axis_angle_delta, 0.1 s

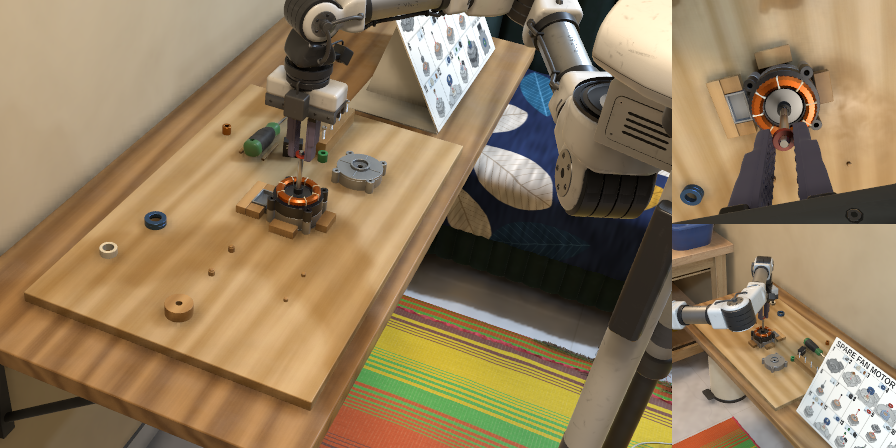R 673 68 145, 0 0 -100, -97 -26 0, 16. Base. Camera -33 1008 898, 44 -66 -60, -79 -61 9

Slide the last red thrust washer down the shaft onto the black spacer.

position: 0.0 0.0 -2.3; gripper: 0.0
base: 0.0 0.0 0.0
